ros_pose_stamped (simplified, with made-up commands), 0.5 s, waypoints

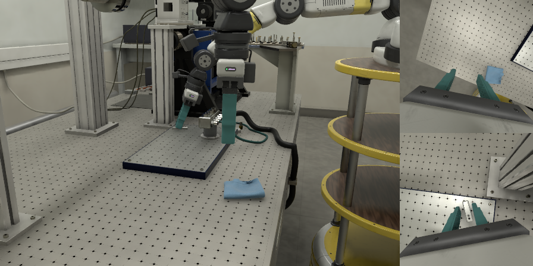R 836 57 21, 33 12 -94, 35 -94 0, 33. L 514 651 190, 0 0 -100, 20 -98 0, 59. Camera 371 1317 395, 28 -92 -29, -96 -29 1
right_pose: {position: {x: 0.8363, y: 0.0566, z: 0.0212}, orientation: {x: -0.968, y: -0.173, z: -0.178, w: 0.031}}
right_gripper: {position: 0.0330}
left_pose: {position: {x: 0.5135, y: 0.6506, z: 0.1904}, orientation: {x: -0.995, y: -0.101, z: -0.001, w: 0.001}}
left_gripper: {position: 0.0595}

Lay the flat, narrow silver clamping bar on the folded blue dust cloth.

right_pose: {position: {x: 0.8385, y: 0.0568, z: 0.0156}, orientation: {x: -0.968, y: -0.172, z: -0.179, w: 0.031}}
right_gripper: {position: 0.0000}
left_pose: {position: {x: 0.5137, y: 0.6513, z: 0.1901}, orientation: {x: -0.994, y: -0.106, z: -0.001, w: 0.001}}
